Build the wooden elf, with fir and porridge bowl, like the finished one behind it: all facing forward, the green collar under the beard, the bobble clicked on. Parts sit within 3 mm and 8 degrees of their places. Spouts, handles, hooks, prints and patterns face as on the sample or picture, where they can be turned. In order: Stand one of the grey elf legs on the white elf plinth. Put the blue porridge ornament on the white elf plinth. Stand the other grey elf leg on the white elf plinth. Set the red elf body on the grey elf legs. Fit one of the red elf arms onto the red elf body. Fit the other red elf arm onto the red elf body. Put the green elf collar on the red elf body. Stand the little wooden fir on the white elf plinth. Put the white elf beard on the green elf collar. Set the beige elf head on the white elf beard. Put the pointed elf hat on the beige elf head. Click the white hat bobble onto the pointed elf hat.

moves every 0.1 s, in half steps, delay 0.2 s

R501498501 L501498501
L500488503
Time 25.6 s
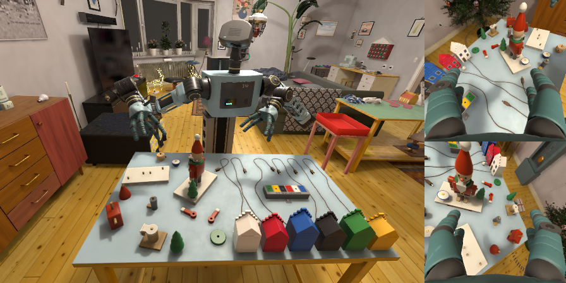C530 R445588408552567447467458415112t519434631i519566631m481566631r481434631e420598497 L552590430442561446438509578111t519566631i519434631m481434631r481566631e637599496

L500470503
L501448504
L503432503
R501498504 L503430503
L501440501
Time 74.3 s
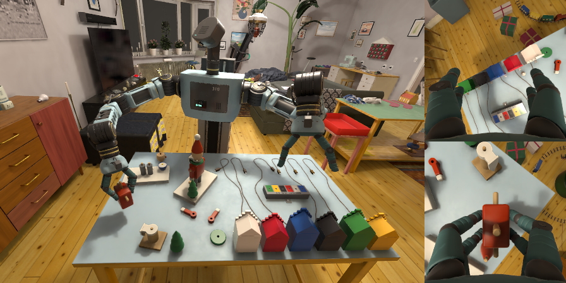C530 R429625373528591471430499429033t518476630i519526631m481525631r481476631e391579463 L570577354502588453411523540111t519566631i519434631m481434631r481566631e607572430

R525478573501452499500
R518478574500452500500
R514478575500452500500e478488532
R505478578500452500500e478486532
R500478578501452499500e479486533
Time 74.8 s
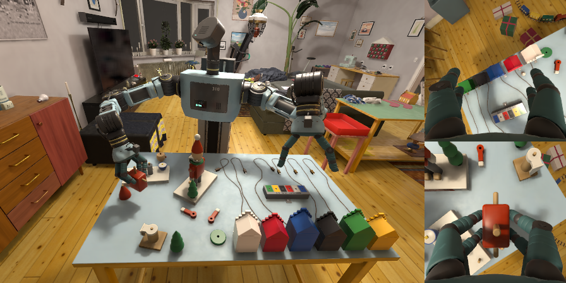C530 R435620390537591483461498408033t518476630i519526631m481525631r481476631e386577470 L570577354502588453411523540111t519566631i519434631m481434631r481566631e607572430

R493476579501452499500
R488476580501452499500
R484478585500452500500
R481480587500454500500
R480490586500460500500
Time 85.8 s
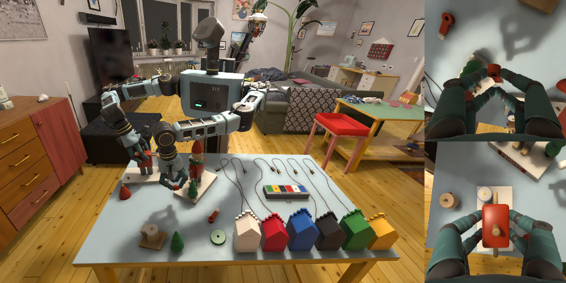C530 R430623421540591505517498401033t518476630i519525631m481525631r481476631e378574489 L470625385512599503401512491015t519513629i519482630m481495630r481505630e532567416

L475500552463566502500
L479500553463566505500t500475487i500544468
L483500555464566509500
L486500555464566512500
L487500556467566515500
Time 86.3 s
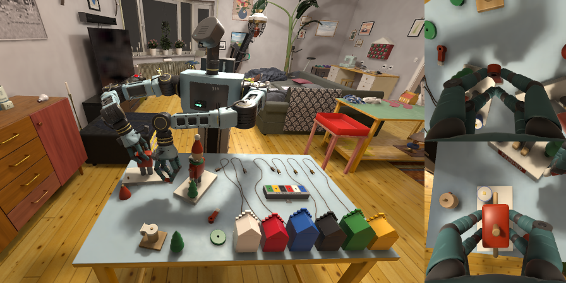C530 R430623421540591505517498401033t518476630i519525631m481525631r481476631e378574489 L463625394507595470408518535015t519514629i519482630m481495630r481505630e537564414

L492500558468566519500
L493502559471564522500
L497502561473564523500
L499500562475566526500
L499500565478566529500
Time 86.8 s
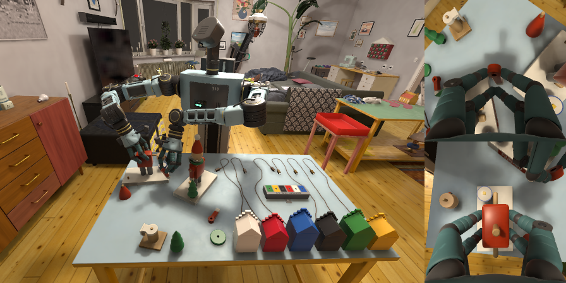C530 R430623421540591505517498401033t518476630i519525631m481525631r481476631e378574489 L460625406475584451432521570015t519514629i519483630m481495630r481505630e546562412

L496502568481566532500
L493502568484564532500
L486502563489556529500
L479502553492546524500
L472502535495528515500
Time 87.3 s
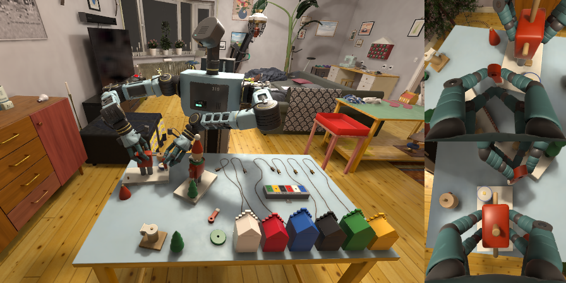C530 R430623421540591505517498401033t518476630i519525631m481525631r481476631e378574489 L457625420437566460466523591015t519514629i519483630m481495630r481505630e559565410

L470500515
L476498504
hold
Lt499475487i501543468
Li501543467
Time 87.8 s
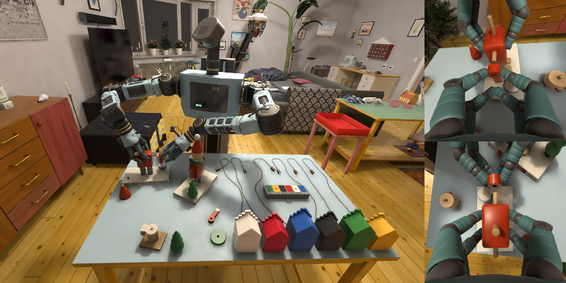C530 R430623421540591505517498401033t518476630i519525631m481525631r481476631e378574489 L451625425425559470480523595015t519514629i519483630m481495630r481505630e558568411

hold
hold
hold
L499500499501502504500
L494498497501504507500
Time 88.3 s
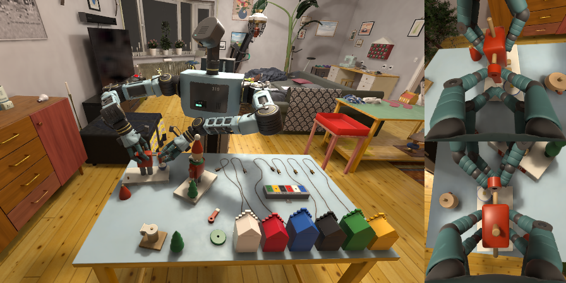C530 R430623421540591505517498401033t518476630i519525631m481525631r481476631e378574489 L451625425425559470480523595015t518514629i519483630m481495630r481505630e558568411

R503502500 L487498495
R504502502 L483498497
L482498498
R506502503 L483498500
hold
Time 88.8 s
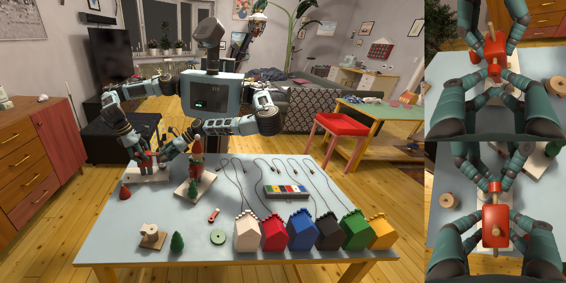C530 R430623421540591505517498401033t518476630i519525631m481525631r481476631e378574489 L448625424423557471481522596015t518514629i519483630m481495630r481505630e557569411

hold
hold
L499500501
hold
hold
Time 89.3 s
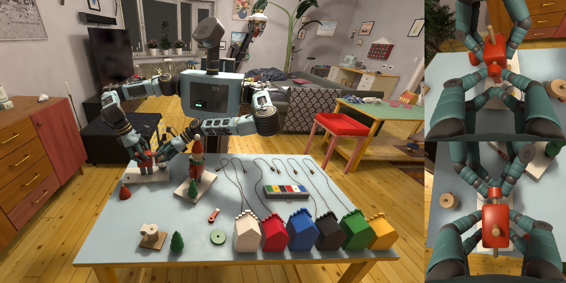C530 R430623421540591505517498401033t518476630i519525631m481525631r481476631e378574489 L447625424423557471481522596015t518514629i519483630m481495630r481505630e556569411

L494500500
L487500498
R507502502 L482498498
R510502502 L479498498
hold
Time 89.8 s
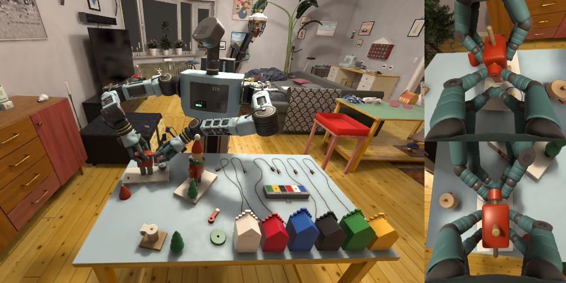C530 R430623421540592505517498401033t518476630i519525631m481525631r481476631e378574489 L445625424423557471481522596015t518514629i519483630m481495630r481505630e554569411

hold
L497500500
R507502502 L499500501
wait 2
Rt500522492i500463480m500462480r500535483 Lt501481492i500536478m500531477r500469477
Rt500508499i500486496m500486496r500513497 Lt500493498i500514495m500512494r500488494
R507500502t500499500i500501500m500501500r500499500 L500498500t500501500i500499500m500499500r500501500
Rt500497500i500503500m500503500r500497500 Lt500503500i500497500m500497500r500503500
Rt500495500i500505500m500505500r500496500 Lt500505500i500496500m500495500r500505500
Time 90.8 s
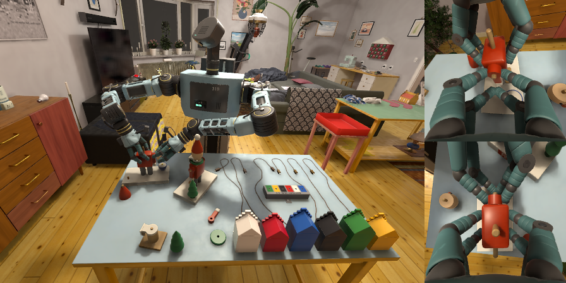C530 R430623421540592505517498401036t518474631i519527631m481526631r481474631e378574489 L445625424423557472481522596017t518514630i519481631m481494630r481506630e554569411

Rt500490500i500510500m500510500r500489500 Lt500515501i500487500m500481500r500519500
Ri500508500r500491500 L501500501t500518501m500481500r500519500
Rm500506500r500494500 Lt501513501i500495500m500485500r500515500
Ri500502500m500502500 Lt501501501i500501500
Lt500496500
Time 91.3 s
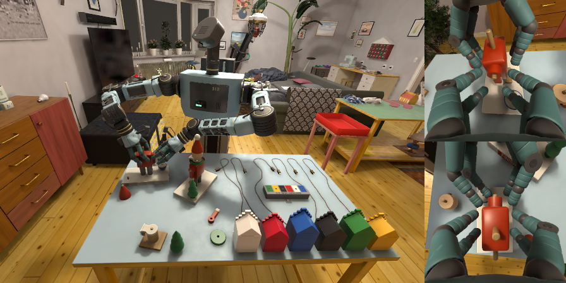C530 R431623421540591505517498401056t518464631i519536631m481536631r481464631e378574489 L444625424423557471481522596047t518533631i519470631m481475631r481526631e553569411

Lt500495500
hold
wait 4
R501496501 L504498502
R499482501 L520492506
R496462501 L535480511500498500500
